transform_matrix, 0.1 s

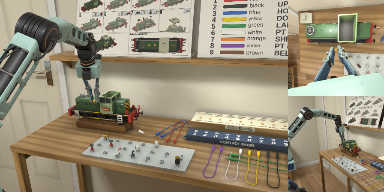R 685 37 980, 30 13 -94, 27 -96 -5, 13. Base. Camera -379 -660 1376, 88 37 -31, 38 -93 -5
matrix: 0.916 0.268 0.299 0.685 0.238 -0.962 0.134 0.037 0.324 -0.052 -0.945 0.980; gripper: 0.013
base: 0.000 0.000 0.000

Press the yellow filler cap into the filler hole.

matrix: 0.912 0.270 0.310 0.717 0.239 -0.962 0.133 0.074 0.334 -0.047 -0.941 0.994; gripper: 0.000
